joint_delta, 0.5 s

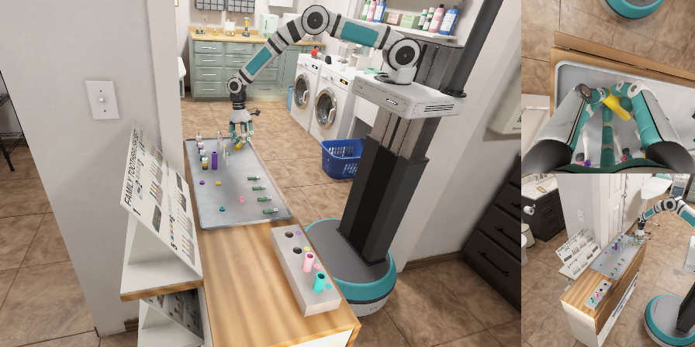R joints 30 70 70 12 50 -86, 595 -263 27, -6 22 -97, 68 72 12, 27, tips 0 -12 146, 18 -5 146, 17 21 146, -16 20 146, -17 -4 147. Torso joints 870. Base. Camera 1023 910 632, -36 -77 -53, -93 37 9

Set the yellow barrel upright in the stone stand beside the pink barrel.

R420448547420519538479t500507495i484501492m489491495r511492494l518500491 B500500500
